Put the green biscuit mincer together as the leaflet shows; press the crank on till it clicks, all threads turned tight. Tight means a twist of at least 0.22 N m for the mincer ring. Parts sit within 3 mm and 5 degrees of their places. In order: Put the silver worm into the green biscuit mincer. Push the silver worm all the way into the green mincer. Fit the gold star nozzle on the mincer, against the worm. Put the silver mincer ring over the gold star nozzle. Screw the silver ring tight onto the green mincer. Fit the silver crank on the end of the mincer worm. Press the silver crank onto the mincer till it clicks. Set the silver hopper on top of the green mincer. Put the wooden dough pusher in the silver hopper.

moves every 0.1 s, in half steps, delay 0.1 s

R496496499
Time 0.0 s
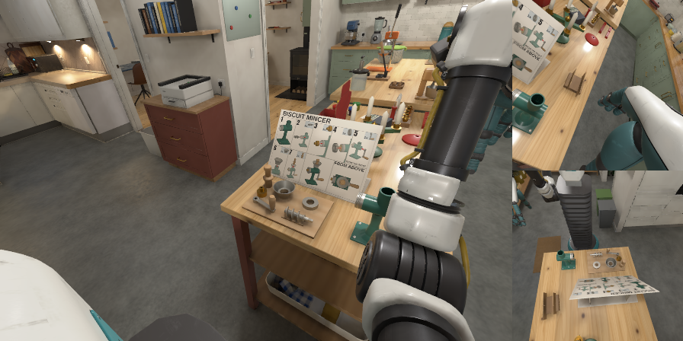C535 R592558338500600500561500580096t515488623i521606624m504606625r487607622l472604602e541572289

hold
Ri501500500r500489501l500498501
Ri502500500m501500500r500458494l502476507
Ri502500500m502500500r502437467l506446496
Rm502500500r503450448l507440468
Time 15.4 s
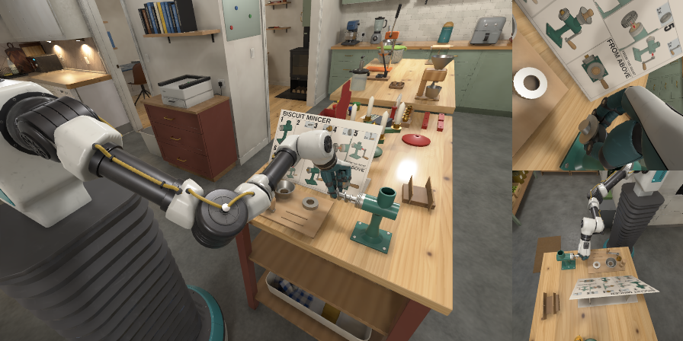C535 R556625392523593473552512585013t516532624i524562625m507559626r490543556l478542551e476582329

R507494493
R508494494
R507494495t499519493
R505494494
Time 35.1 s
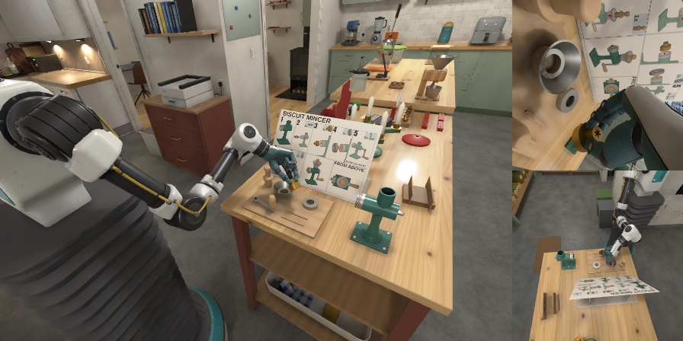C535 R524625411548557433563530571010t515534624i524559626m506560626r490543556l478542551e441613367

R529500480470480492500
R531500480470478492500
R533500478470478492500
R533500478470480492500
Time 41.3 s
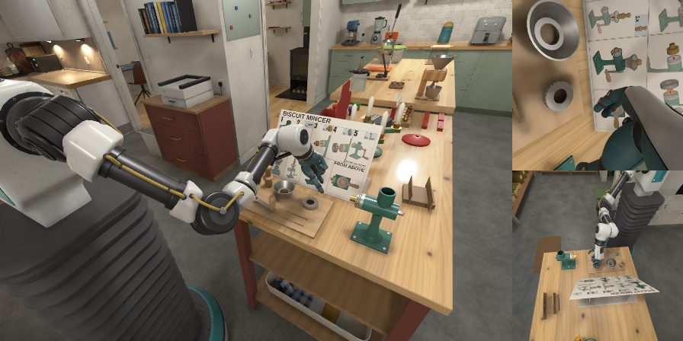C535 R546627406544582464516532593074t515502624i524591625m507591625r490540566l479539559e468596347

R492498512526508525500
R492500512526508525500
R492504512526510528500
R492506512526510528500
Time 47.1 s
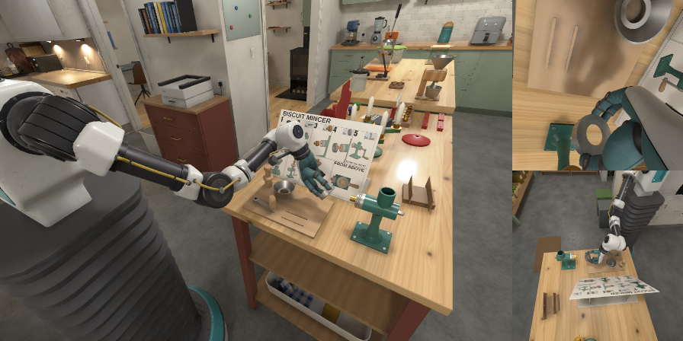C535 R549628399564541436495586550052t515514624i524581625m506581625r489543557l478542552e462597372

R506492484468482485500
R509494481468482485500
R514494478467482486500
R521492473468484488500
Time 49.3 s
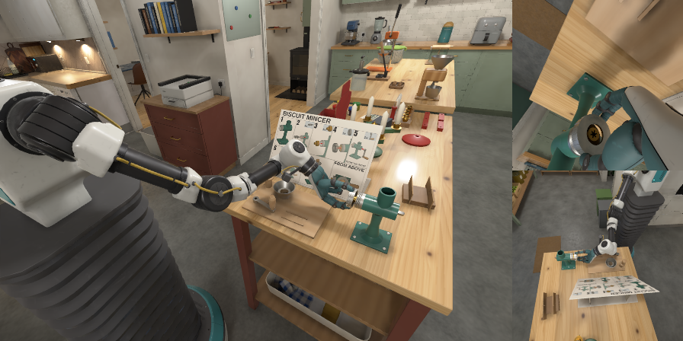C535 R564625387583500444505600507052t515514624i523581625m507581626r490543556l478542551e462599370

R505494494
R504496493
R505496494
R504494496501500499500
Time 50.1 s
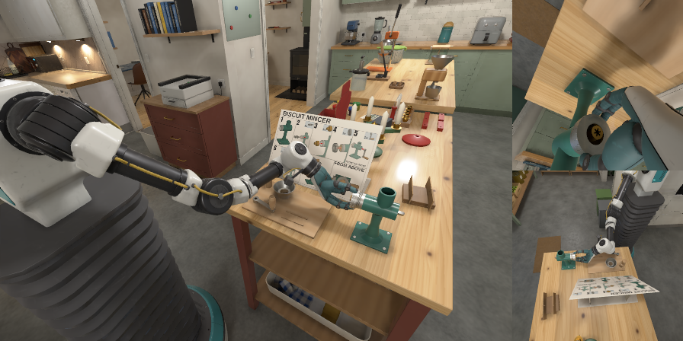C535 R566625385583500444511598516052t515514624i523581625m507581626r490543556l478542551e462599365

R500496497531500477500
R500494497533500478500
R500494497533500478500
R500496497534500477500
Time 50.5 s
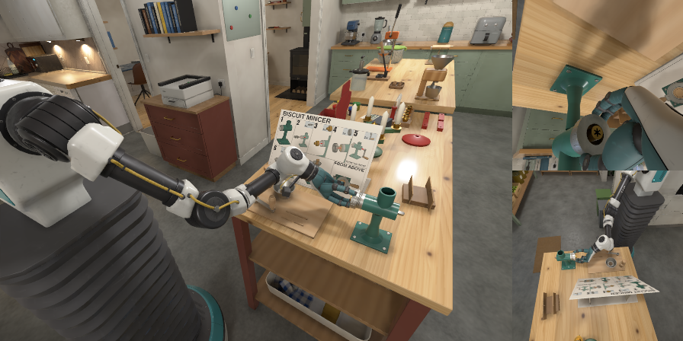C535 R566625385583500444525589538052t514514624i523581625m507581626r490543556l478542551e461602356

R500496497532500475500
R500496497531500477500t503521497m500489498
R500496497533500478500
R500496497531500480500
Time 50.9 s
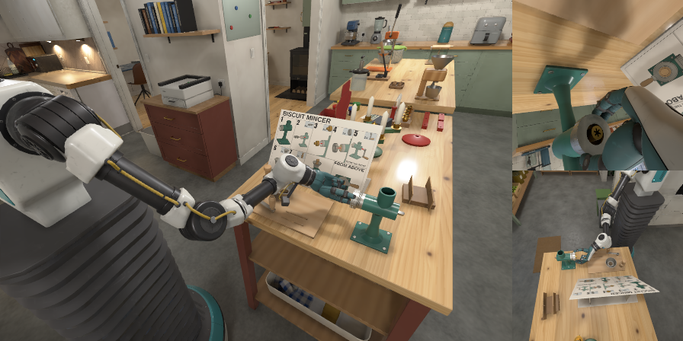C535 R566625385583500444539572557052t514514624i523581625m507581626r490543556l478542551e459604348

R500496497520500486500
hold
hold
hold
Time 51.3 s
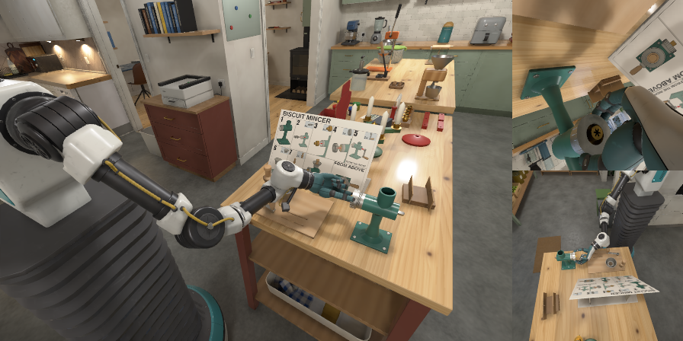C535 R566625385583500444545559567052t515514624i523581625m507581626r490543556l478542551e458604344

Rt501510499i499495500m500495499
Rt499500500i500499500m500499500
Rt500498500i500502500m500502500
Rt500496500i500504500m500504500
Rt501490500i500510500m500510500r500499502l500499501
Rt500490500i500510500m500510500r500498505l500498505
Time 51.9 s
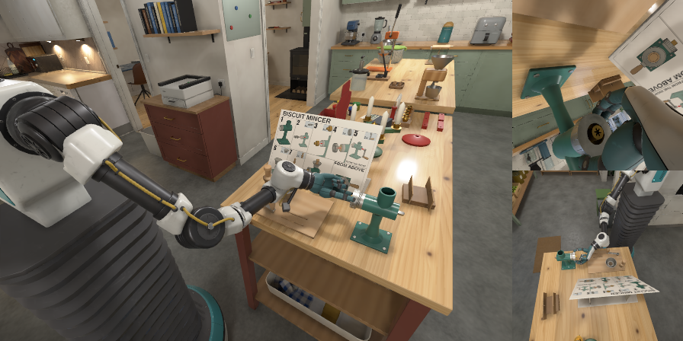C535 R567625385583500444545559567059t515510624i524584626m507585626r490543556l478542551e458604344

Rt500493500i500506500m499506500r500499504l500499504
Rt500498500i500501500m499501500r500497504l501498504
R504490511503500505500r500498504l501499504
R518478531512500516500l501499504
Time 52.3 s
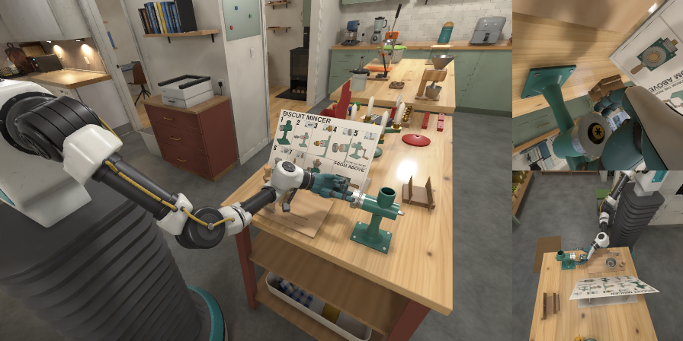C535 R567625385583501444545559567076t515502625i524592626m506592626r490540561l478539556e459604344

R518488531519500524500
R498520509522500527500r500500502
R488546492517500523500
R493558493
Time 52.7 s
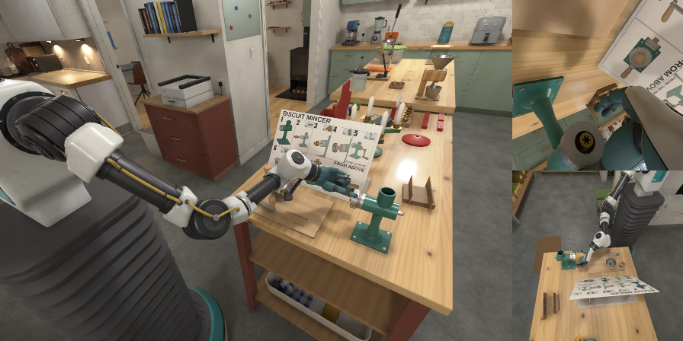C535 R568627389581521446535556575082t511495623i524592626m506592626r490540565l479539559e462602348

R508554512504500504500t504510501r500501501
R523540534t501513501
R530514551t497513501
R530484553t492511501
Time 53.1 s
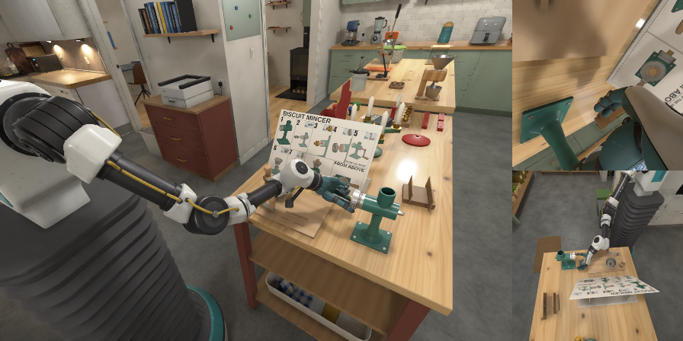C535 R570638391580526445534555576077t525499624i524592626m506592626r490540566l479539559e461602353

R525454541
R510438519t487498500
R495440490t489493499
R481450467t492490499
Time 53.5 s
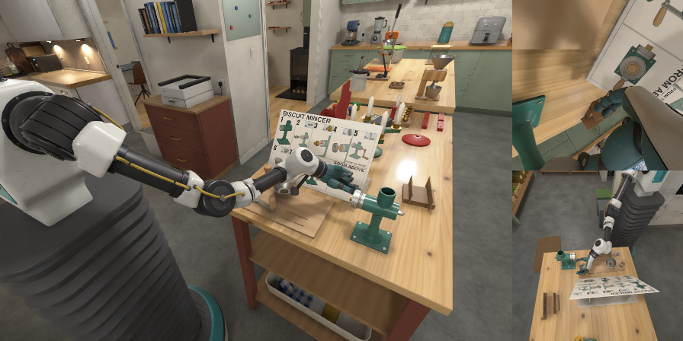C535 R575630399580525446534555576064t515513625i524592626m506592626r490540566l479539559e464599364

R474470453t496488499
R470496449t501488500
R472522454t506490500
R478544467t509494501
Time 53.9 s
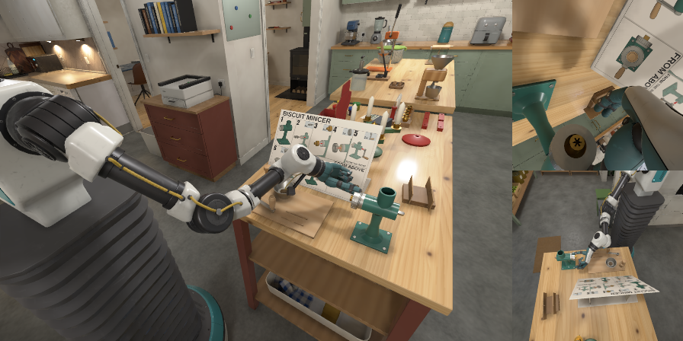C535 R570625391581525447533555576077t504500623i524592626m506592626r490540566l479539559e464600351

R492554488t512500501
R508558509t511505502
R522544533t507510501
R529518549t499512501
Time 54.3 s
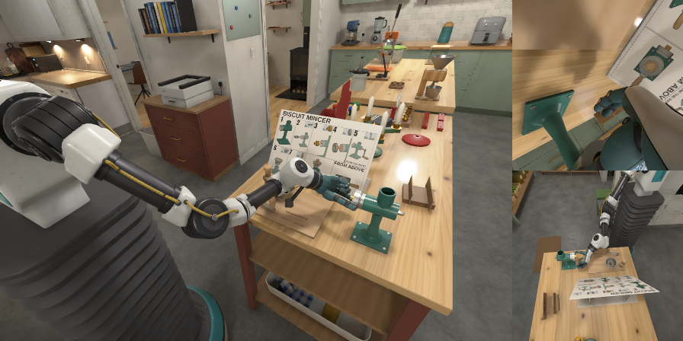C535 R570636388580525446534555576085t522492623i524592626m506592626r490540566l479539559e461602350

R529486549t495512501
R524458542t491508501
R511440521t489500500
R495436493t487492500
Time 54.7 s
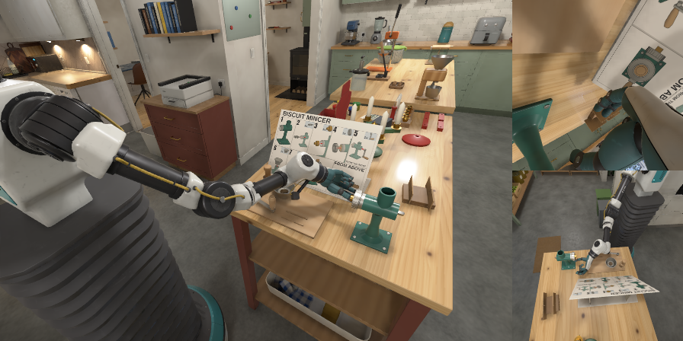C535 R576634399580525446534555577064t526513624i524592626m506592626r490540566l479539559e463599363

R481450467t487489499
R473470449t490485499
R467498447t496486499
R470524452t502489500
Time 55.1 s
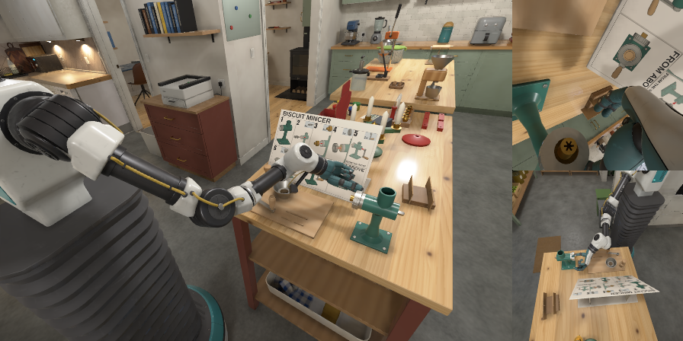C535 R573624393581525447534555576072t506505623i524592626m506592626r490540566l479539559e465599355

R477548469492500506500t506493500
R486564485481496515500t508498501
R498568506473492522500t509503501
R510558525470490522500t506509502
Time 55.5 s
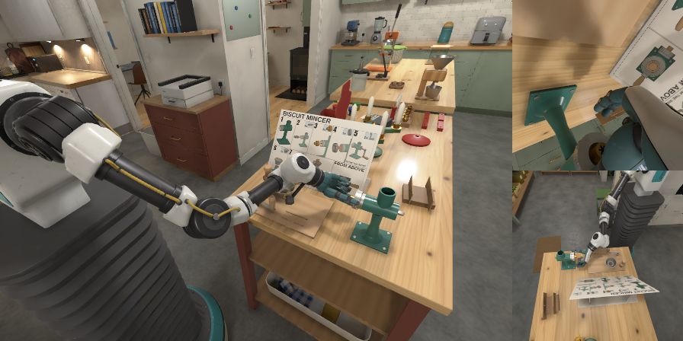C535 R569633386580525445529564571088t514489623i524592626m506592626r490540566l479539559e463601349

R518532540470488522500t499512502
R521500545467488522500t493512502
R515466534466488523500t486508501
R501444514465488522500t482498499
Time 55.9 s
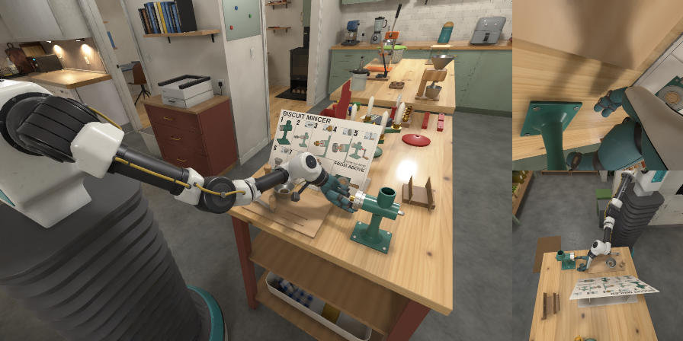C535 R573640393580526446513581557065t528512625i524592626m506592626r490540566l479539559e464597367

R485442484465488522500t485488499
R469452457466490523500t491484498
R461472439466492523500t497484499
R456498435466492523500t503488499
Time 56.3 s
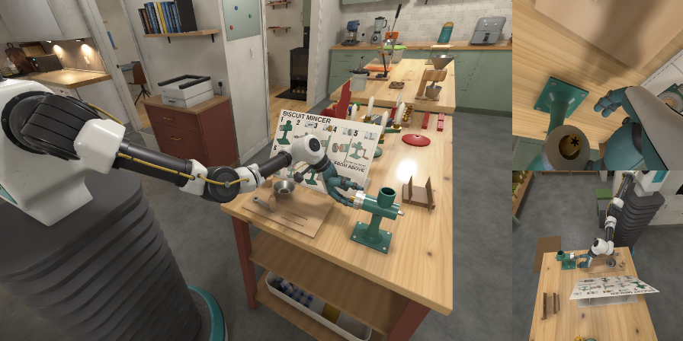C535 R570629390581525447495593536072t506505623i524592626m506592626r490540566l479539559e467593371

R458518442476494519500t507495500
R461526450489498509500t509500501
R471524464t510504501
Rt506505501
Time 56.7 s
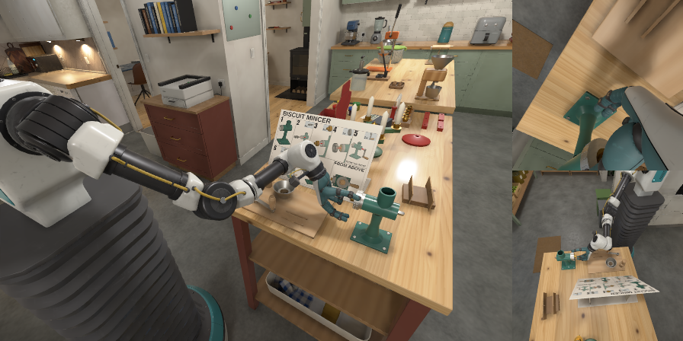C535 R563632379581525447484596522081t512496623i524592626m506592626r490540566l479539559e466597360

R494498495t502505501
hold
hold
R505480510488500492500
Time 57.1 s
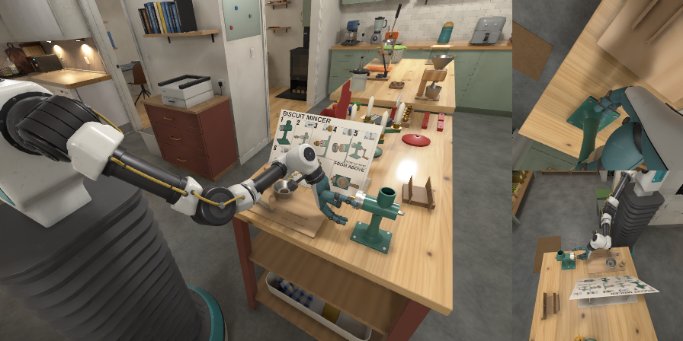C535 R562633378580525446484596522076t516501624i524592626m506592626r490540566l479539559e465599356

R515462519476500482500t500507500i500496499m500495499
R527462529470500476500t500512500i500489499m500489499
R532476533475498477500t500512500i500489500m500488500
R520486526484498485500t499511500i500487500m500488500
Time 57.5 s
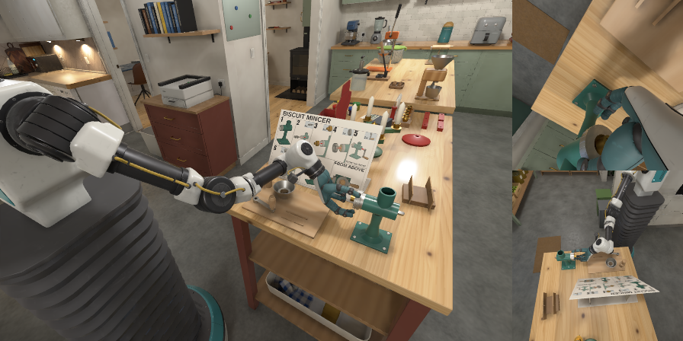C535 R567627382582506443497600506060t516509624i524584625m506584625r490540566l479539559e464597366

R505494510t499497500i500488500m500488500
Rt499504500i500499500m500499500
Rt500517498i499496499m500497498r500500497l500501498
Rt501528496i498493499m500493497l501500497
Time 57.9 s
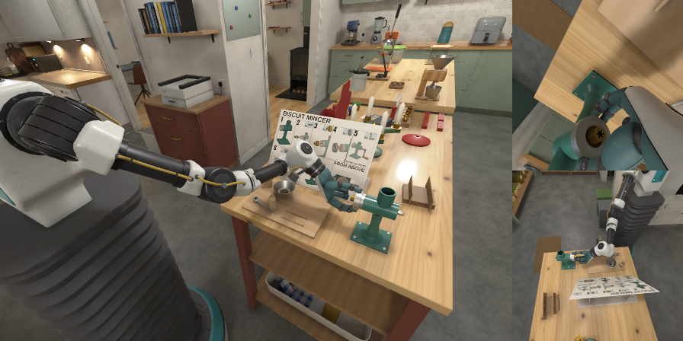C535 R569626384583500444500600501054t516509625i524579625m506579626r490540566l479539559e465594373

Rt501527495i498489498m500489497r500500497l501500497
Rt502527495i498485498m500486497r500500497l501501498
Rr500500497l501500498
Rt502527495r500500497l500500498
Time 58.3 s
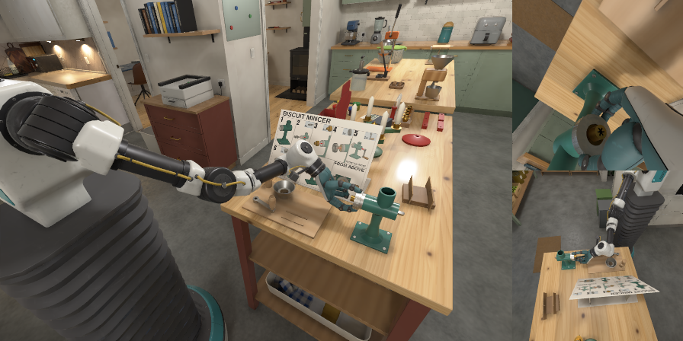C535 R569626384583500444501600501052t516512624i524580625m506579625r490540562l479540556e465594373

Rr500500497l500500498
R497496500501500499500
R497496500509500492500r500501497l500501498
R497496500519500487500
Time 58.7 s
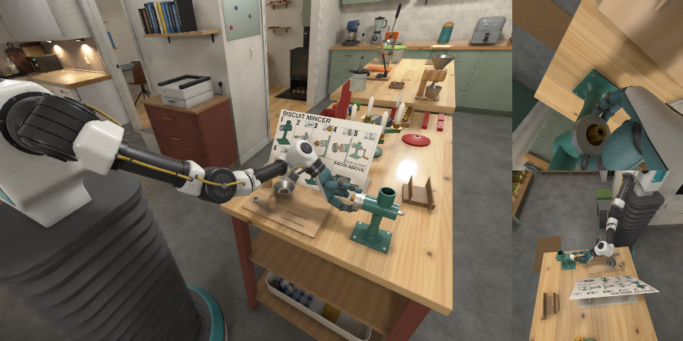C535 R569626384583500444501600502052t516512624i524579625m507579625r490540559l479540553e465594373

R497496500525500484500
R497496500525500484500
R497496500523500483500m499487497r500501499l500501499
R497496500523500483500
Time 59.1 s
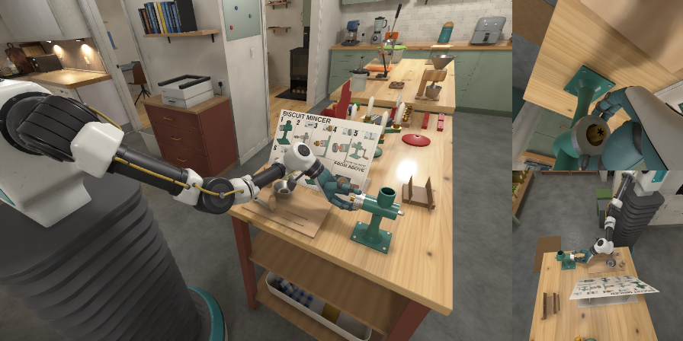C535 R569626384583500444512597519052t516512624i524579625m507579625r490541557l479540552e463598366

R497496500523498483500
R497496500525498484500t503528495r499502499
R497496500525500484500
R497496500523500483500
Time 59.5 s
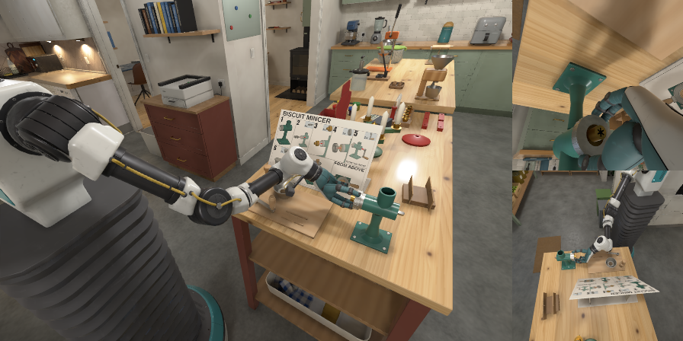C535 R569626384583501444523591535052t516512625i524579625m506579625r490543556l478541551e462601359

R497496500523500483500
R499496501526500483500t507528495
R499496501526500483500
R499494501523500483500t512528495
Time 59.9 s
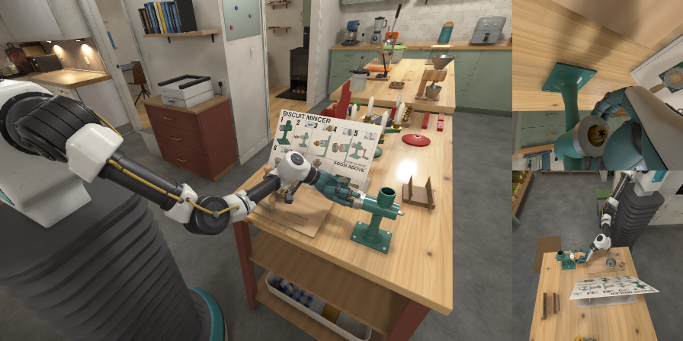C535 R568626384583501444533580549051t510512624i525578625m507579625r490543556l478541551e461602353

R499496501518500486500
R499496501499500501500t513529494m499485496
R499494501
R499494501496500502500
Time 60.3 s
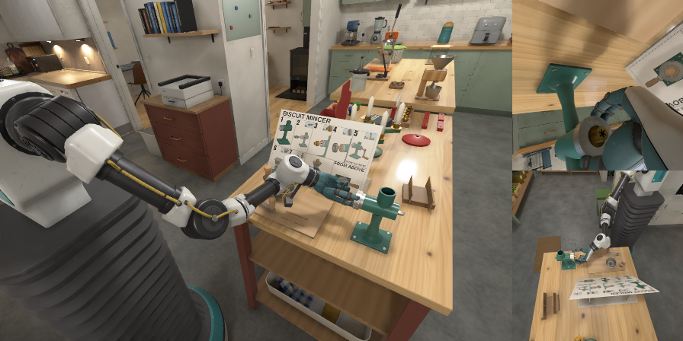C535 R568626384583501444535577553051t515512624i525577625m507579625r490543556l478541551e460603350

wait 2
Rt508523496i498490498m499489497
Rt503509499i499496499m499496499
Rt500499500i500501500m500501500
Rt500497500i500503500m500503500
Rt500496500i500505500m500505500
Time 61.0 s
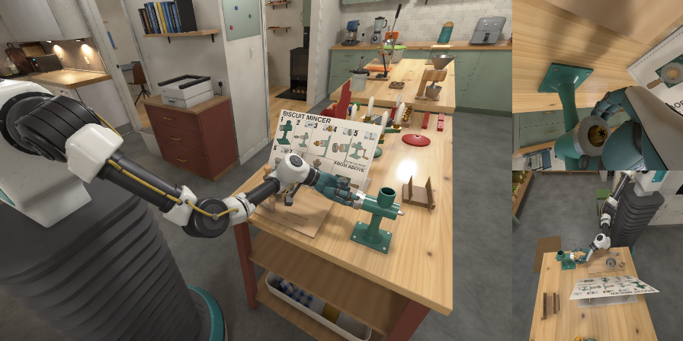C535 R568626384583501444535578552053t515511624i525579625m507580625r490543556l478541551e461603351

Rt500489500i499514500m500513500r500499502l501498502
Rt500491500i499511500m500509500r500498506l501498505
Rt500495500r500498504l501498505
R497496500r500497504
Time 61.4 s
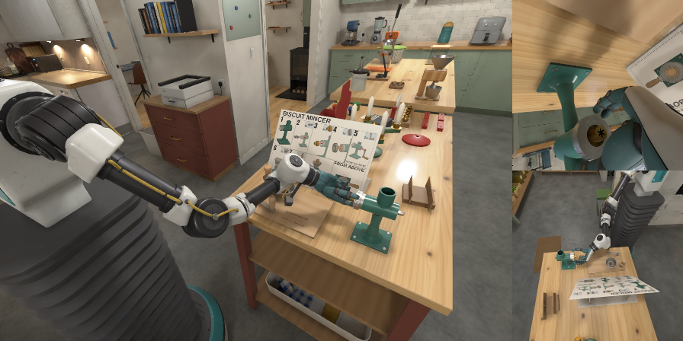C535 R569626384583500444535577553074t515502624i524591625m507591625r490542558l479540553e461603351

R486496507t500501500r500498504l500500502
R473496516t500505500i500494500m500495500r500500505l500500504
R454498528503500500500t500512500i500487500m500488500
R441496536504502501500t500512500i500487500m500488500
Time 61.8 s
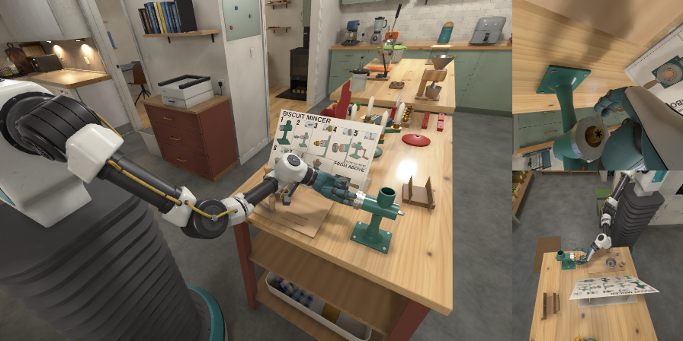C535 R566626385583501444535577553073t515502624i524591625m507591625r490539564l479539558e459604351

R423494542513504503500t500511500i500489500m500489500
R412492545523506504500t500503500i500495500m500495500
R409492542533510505500t500503500i500497500m500496500
R416490535536512505500t500503500
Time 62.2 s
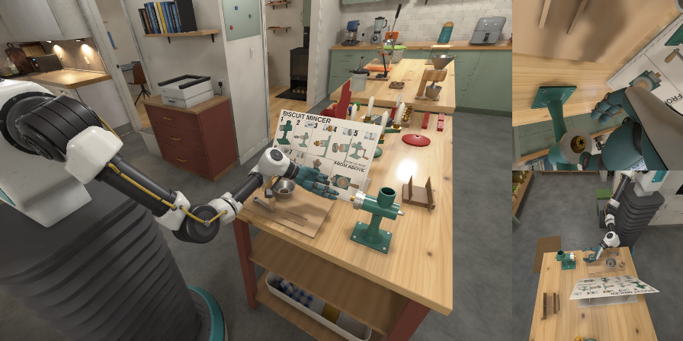C535 R551626394581508442535572559046t515515624i524576625m507577625r490540566l479539560e452609352

R424488529537512506500t500501500
R429490523536510508500t500507499i499496500m499496499r500500499l500500499
R432490523536510508500t500502500i499500500m499500500r500499500l501500500
R430490521536512508500i500501500m500501500r500500501
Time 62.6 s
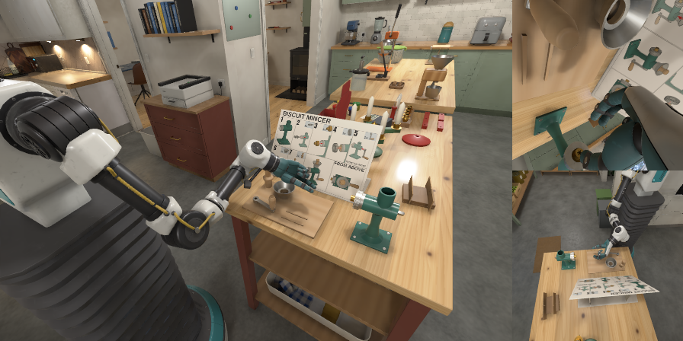C535 R535625400576527441537556574041t515518624i524574625m506574625r490540566l478539560e445613351

R433488521536512508500r500500501
R433490521536510508500t500499500
R433490518537510509500
R434490517536510508500
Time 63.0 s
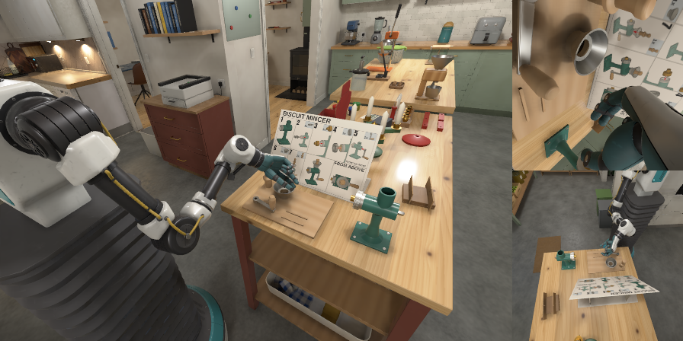C535 R520624405570547446541537584041t515519624i524575625m506575625r490540566l479539560e438616351

R437492517536510508500
R437494517537510509500
R441502515535510509500
R445512510535510509500
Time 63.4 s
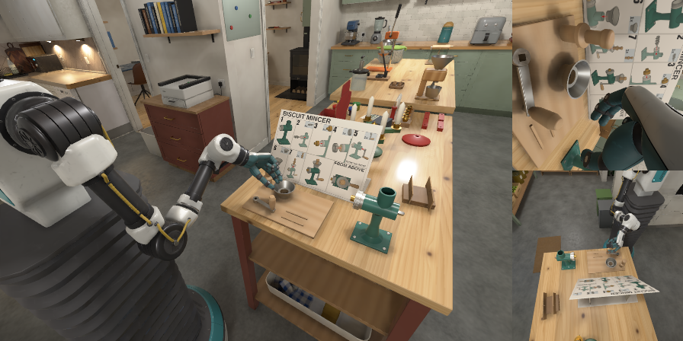C535 R506624409562565456545516588041t515518624i524575625m506575625r490540566l479539560e429619349

R459526507529510507500
R477536501520508504500
R494538498
R505532494
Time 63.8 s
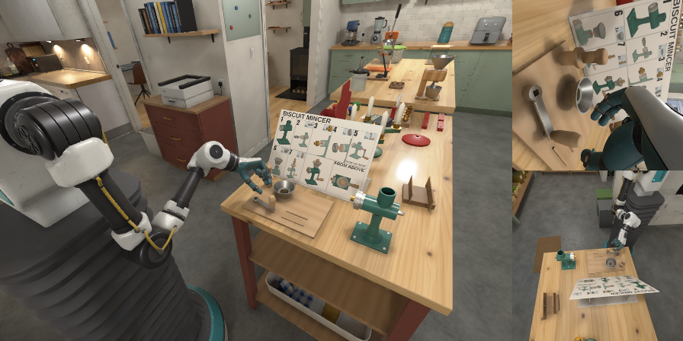C535 R498629411556576467551500586041t515518624i524575625m506575625r490540566l479539560e420621345

R505518497500500500500
hold
R499498501
hold
